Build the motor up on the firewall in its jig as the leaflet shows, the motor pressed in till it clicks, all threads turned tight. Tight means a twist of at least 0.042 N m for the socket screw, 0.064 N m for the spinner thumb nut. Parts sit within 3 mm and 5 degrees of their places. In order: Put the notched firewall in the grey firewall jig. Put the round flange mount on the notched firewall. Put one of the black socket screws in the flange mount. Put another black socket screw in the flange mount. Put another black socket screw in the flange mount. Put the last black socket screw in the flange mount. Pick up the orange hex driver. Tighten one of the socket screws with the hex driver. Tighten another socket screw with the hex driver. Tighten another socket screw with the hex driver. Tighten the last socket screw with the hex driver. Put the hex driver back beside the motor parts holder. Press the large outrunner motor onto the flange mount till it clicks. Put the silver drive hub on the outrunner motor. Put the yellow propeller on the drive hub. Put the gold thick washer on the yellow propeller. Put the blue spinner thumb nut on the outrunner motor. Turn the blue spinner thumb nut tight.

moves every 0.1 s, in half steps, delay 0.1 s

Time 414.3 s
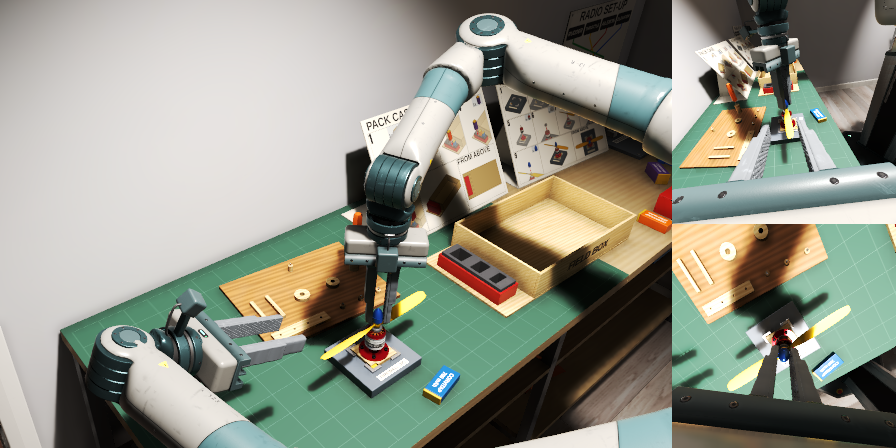C534 R526684446500600500600500497019e571587512 L490665416570537561566500425045e515645329

hold
R503498499500500500514
hold
hold
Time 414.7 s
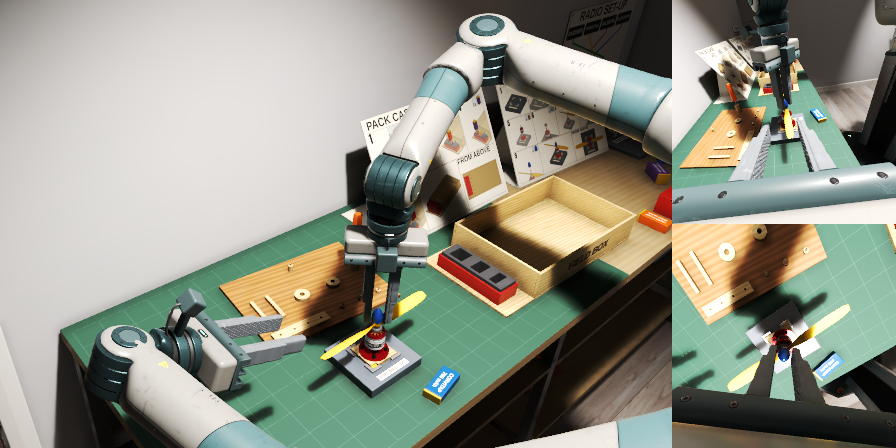C534 R526684446500600500600500497033e571587512 L490665416570537561566500425045e515645329

hold
R501498498500494500500
R501498498500456500500
R501498498500412500500e496498495
R503498499500374500500
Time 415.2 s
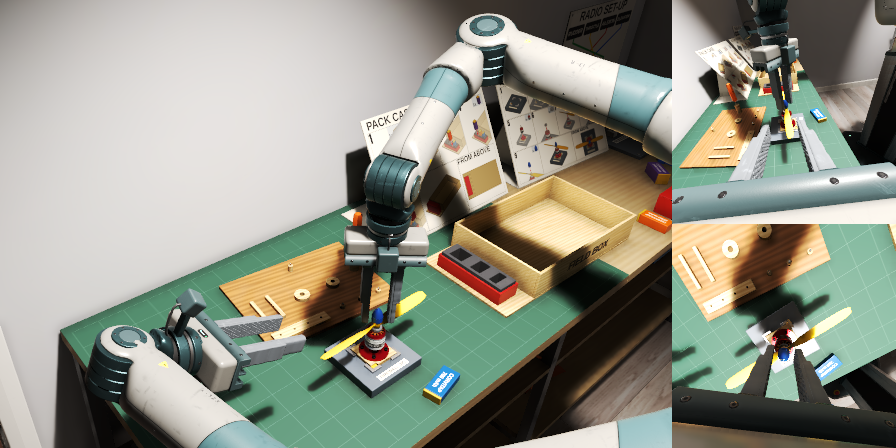C534 R526684446500600500599500514033e571587512 L490665416570537561566500425045e515645329

R503498499500356500500
R503498499500350500500e498498499
R503498499500350500500
R503500499500348500500
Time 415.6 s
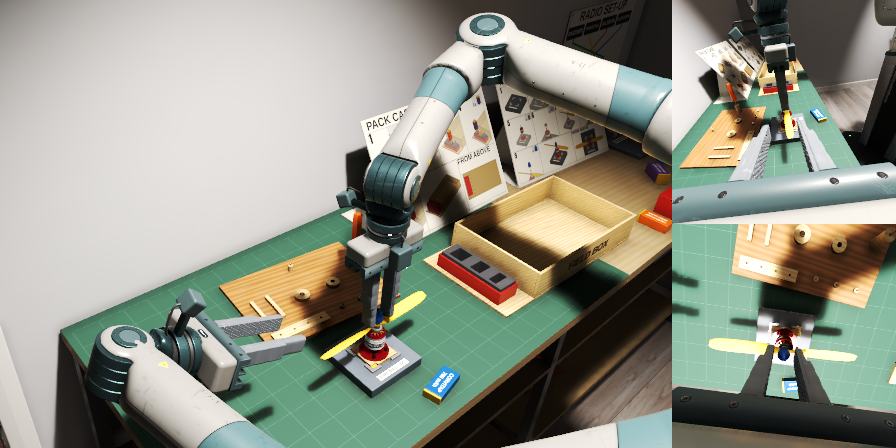C534 R526684446500600500554500584033e570586511 L490665416570537561566500425045e515645329

R501500498500348500500e498498499
R501500498500348500500
R500498500499348502500
R503498499500348500500e498500499
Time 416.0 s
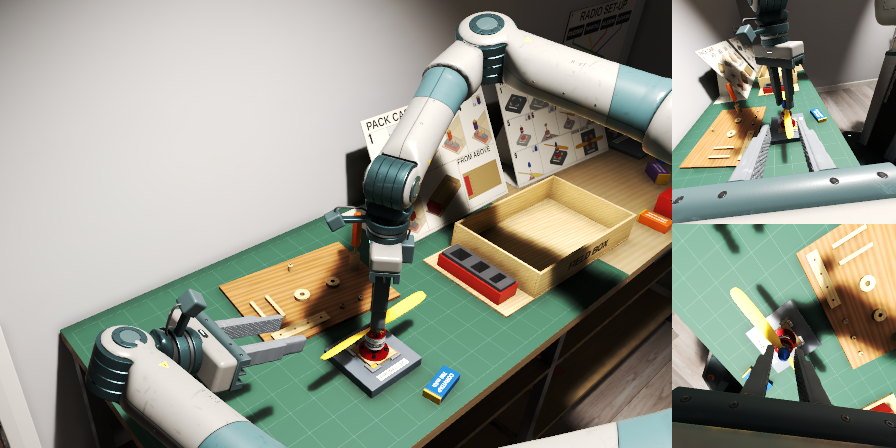C534 R526684446500600500487500599033e570586511 L490666416570537561566500425045e515645329

R503498499500346500500
R503498499500346500500e498496499
R503498499500348500500
R503498499500348500500
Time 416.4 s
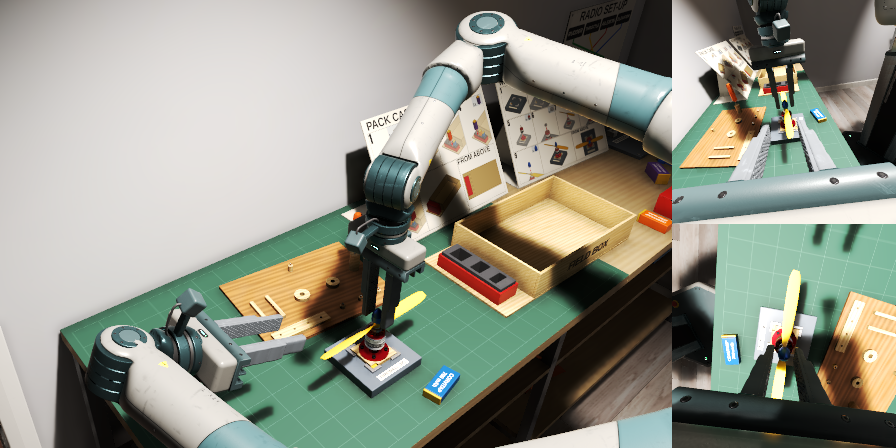C534 R526684446500600500419500559033e570585511 L490665416570537561566500425045e515645329

R503498499500348500500e496500495
R503498499500348500500
R501498498500348500500
R501498498500346500500e496498495
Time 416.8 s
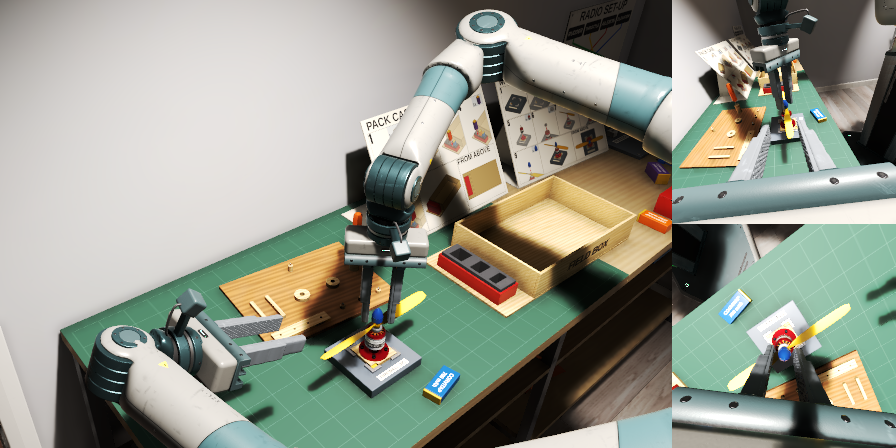C534 R526684446500600500404500473033e570585511 L490665416570537561566500425045e515645329

R501498498500346500500
R503498499500346500500
R503498499500348500500
R503498499500348500500e498502499
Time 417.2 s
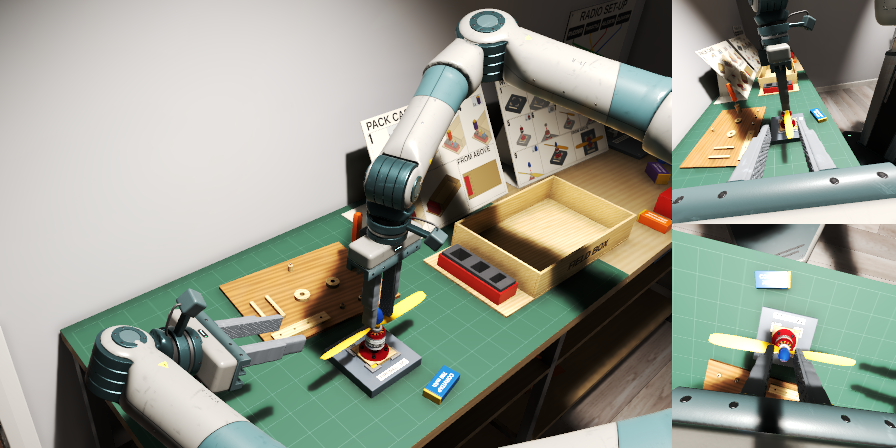C534 R526684446500600500445500417033e570585511 L490665416570537561566500425045e515645329

R502498501500348500500
R502498501500348500500
R501498498500354500500e496498495
R501498498500392500500
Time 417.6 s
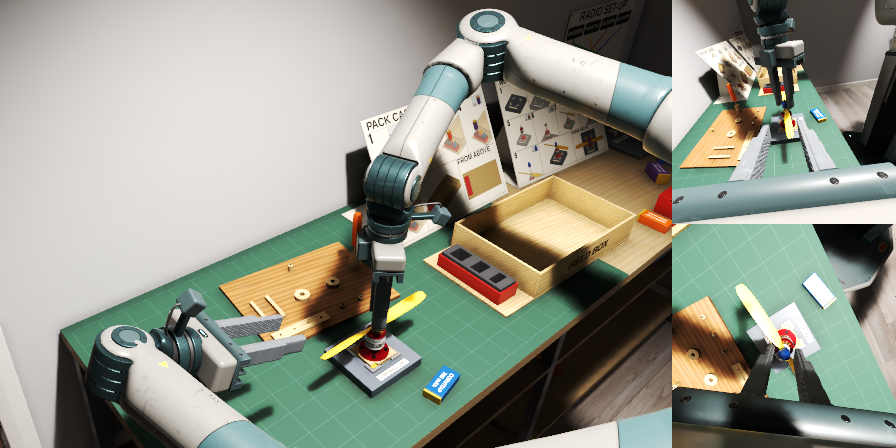C534 R526684446500600500521500402033e570585511 L490665416570537561566500425045e515645329

R501498498500436500500
hold
hold
hold
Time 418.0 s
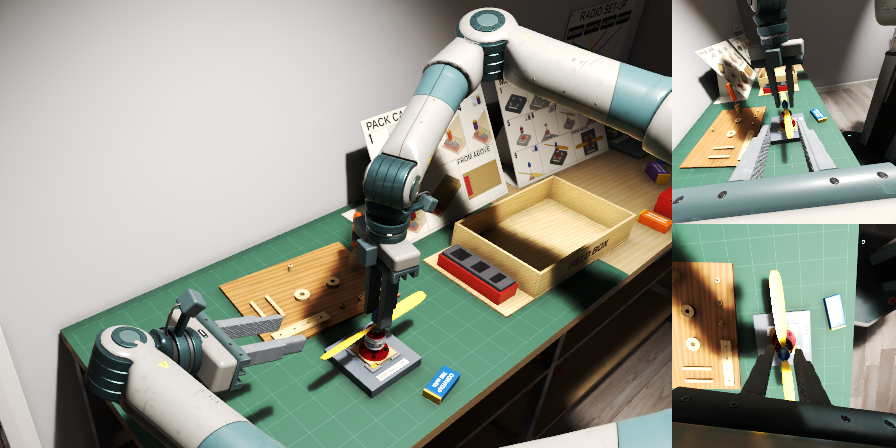C534 R526684446500600500547500412033e570584511 L490665416570537561566500425045e515645329

hold
R503498499502500501468
hold
hold
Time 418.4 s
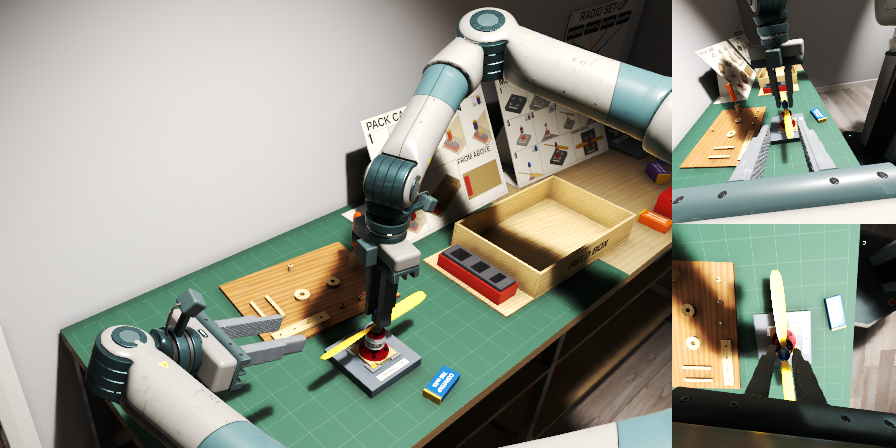C534 R526684446500600500547500412019e570584511 L490665416570537561566500425045e515645329

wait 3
R503500499500506500500
R503500499500544500500
R503500499500588500500
R503500499500624500500e498504499
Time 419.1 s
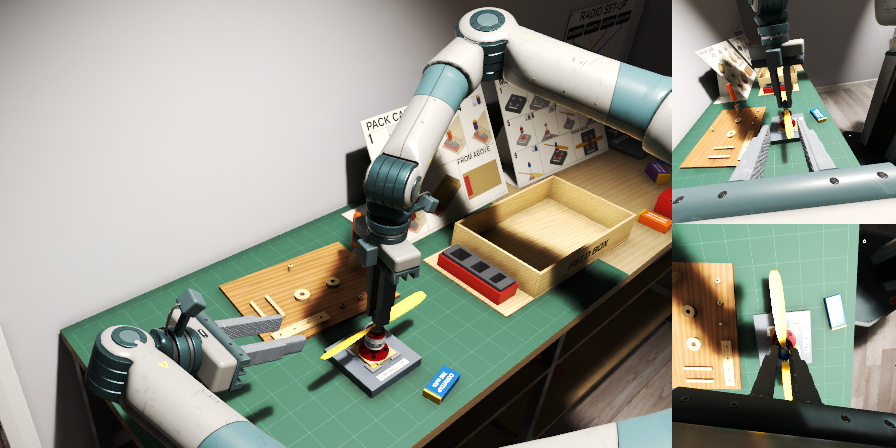C534 R526684446500600500532500405019e570584511 L490665416570537561566500425045e515645329

R503500499500642500500
R503500499500650500500
R503500499500652500500
R502500501500652500500e498504499
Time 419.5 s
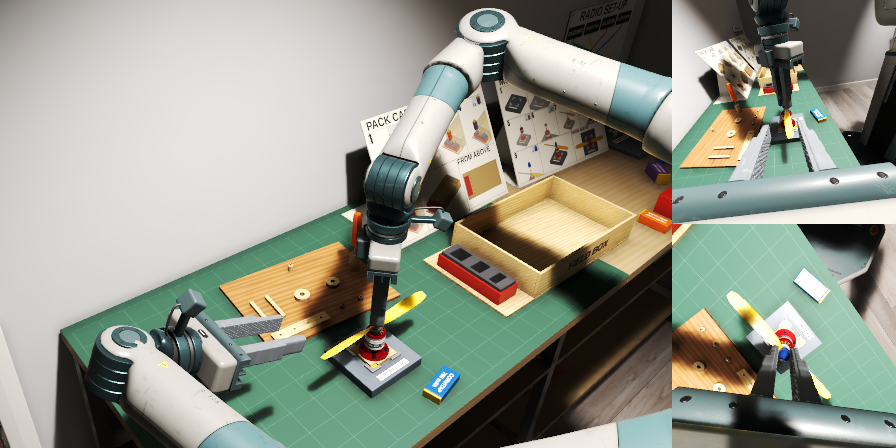C534 R526684446500600500458500409019e570585511 L490665416570537561566500425045e515645329

R502500501500652500500
R502500501500654500500
R503500499500654500500e498502499
R503500499500654500500
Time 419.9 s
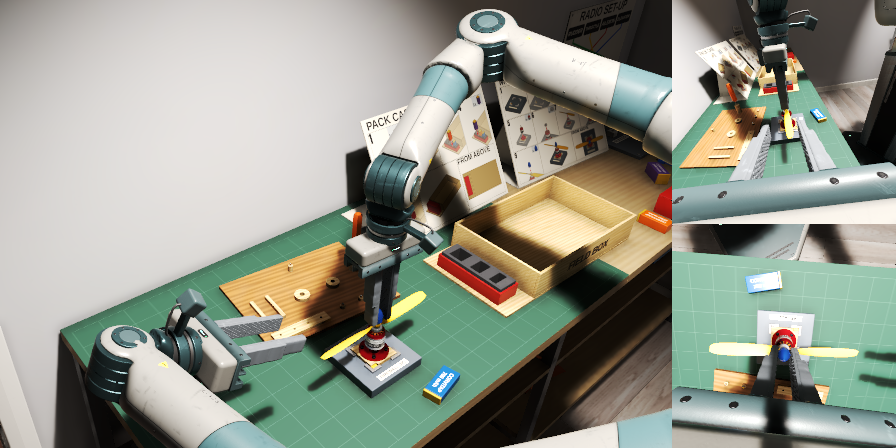C534 R526684446500600500405500468019e570585511 L490665416570537561566500425045e515645329

R503500499500652500500
R503500499500652500500
R503500499500652500500e498506499
R503500499500652500500
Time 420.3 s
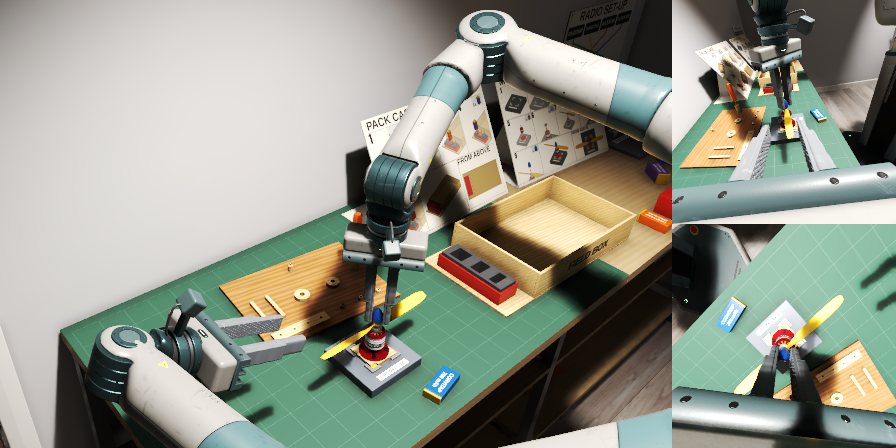C534 R526684446500600500407500537019e570585511 L490665416570537561566500425045e515645329

R503500499500652500500
R503500499500654500500e498502499
R503500499500654500500
R503500499500654500500
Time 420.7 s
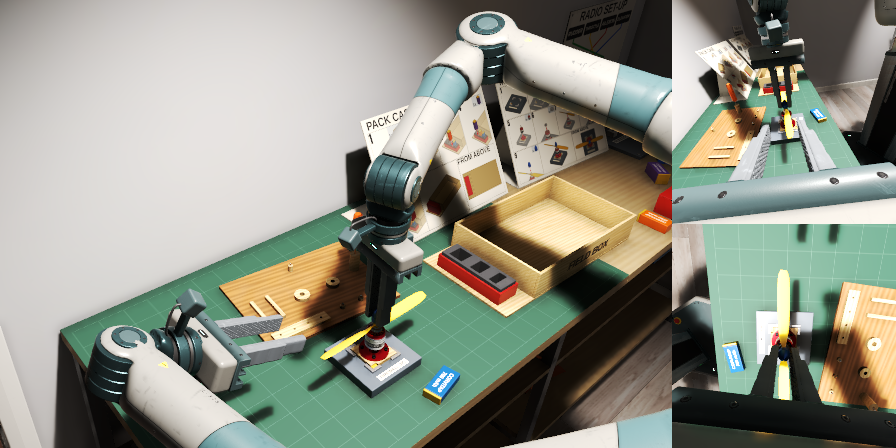C534 R526684446500600500462500593019e570585511 L490665416570537561566500425045e515645329

R503500499500652500500e498504499
R503500499500652500500
R503500499500652500500
R503498499500652500500e498504499
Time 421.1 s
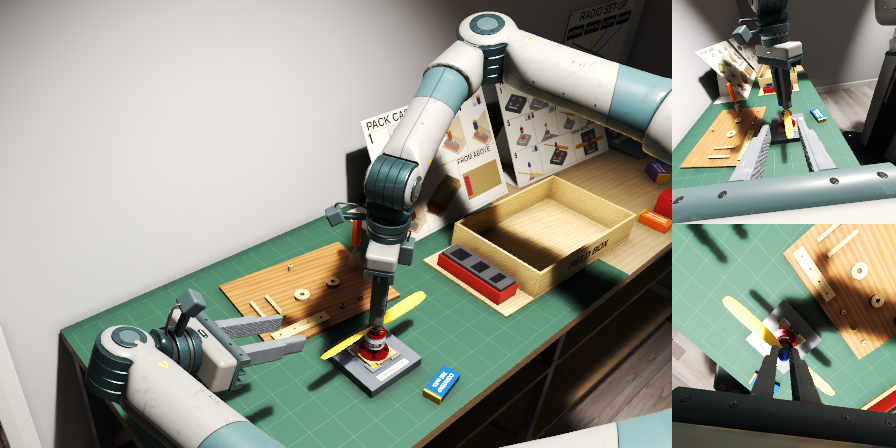C534 R526684446500600500540500591019e570586511 L490665416570537561566500425045e515645329

R503498499500654500500
R503498499500654500500
R503498499500646500500e498504499
R503498499500608500500
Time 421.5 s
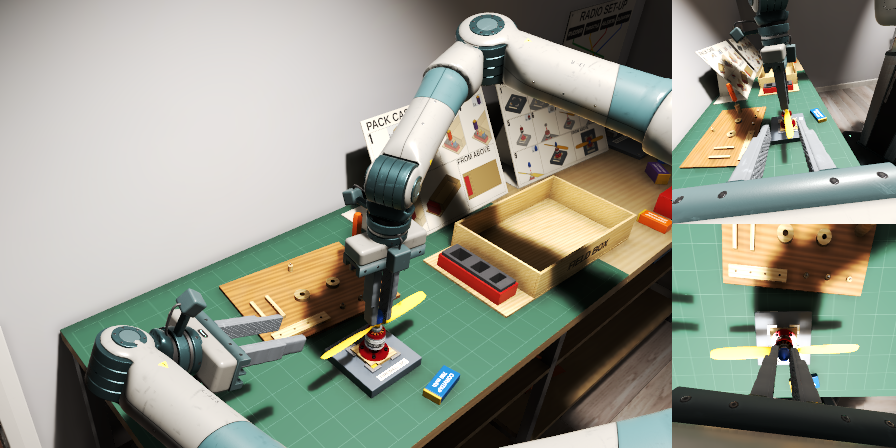C534 R526684446500600500594500534019e571587512 L490665416570537561566500425045e515645329

R503498499500564500500
hold
hold
hold
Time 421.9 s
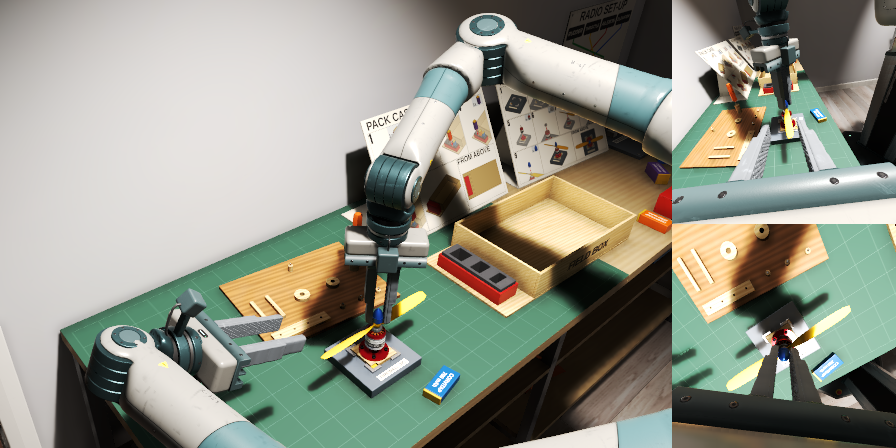C534 R526684446500600500600500498019e571586512 L490665416570537561566500425045e515645329

hold
R503498499500500500513
hold
hold
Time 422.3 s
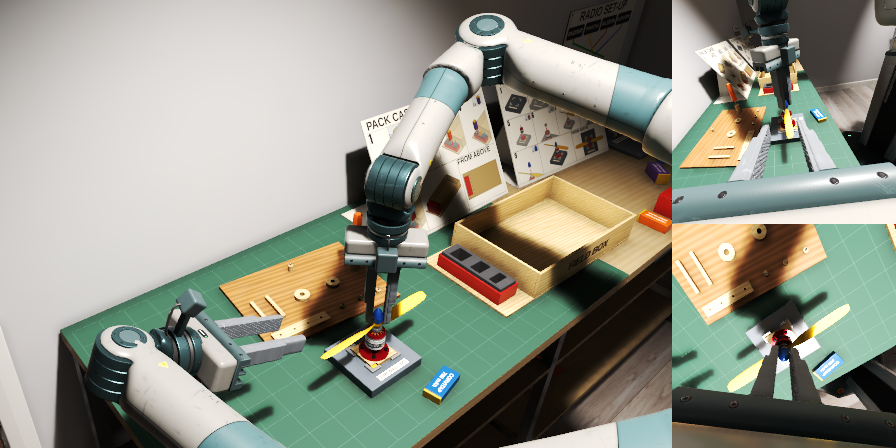C534 R526684446500600500600500497032e571586512 L490665416570537561566500425045e515645329

hold
R500500500500492500500
R500500500500456500500
R501498498500412500500
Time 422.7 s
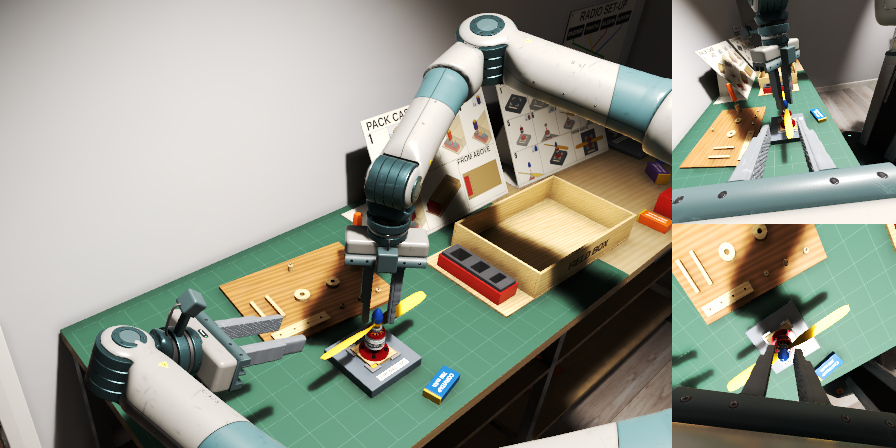C534 R526684446500600500600500502032e571586512 L490665416570537561566500425045e515645329

R503498499500376500500e498500499
R503498499500358500500
R503498499500350500500
R501498498500348500500e496498495
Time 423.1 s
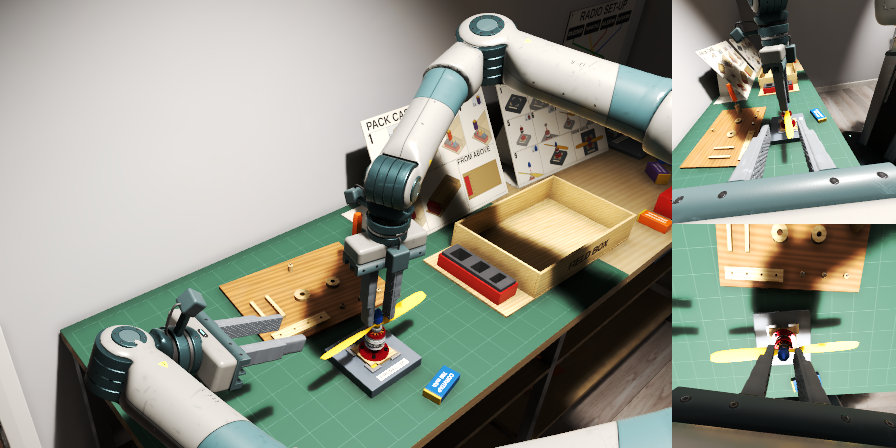C534 R526684446500600500576500564032e571586512 L490665416570537561566500425045e515645329

R501498498500348500500
R501498498500348500500
R503498499500348500500e498500499
R503498499500346500500
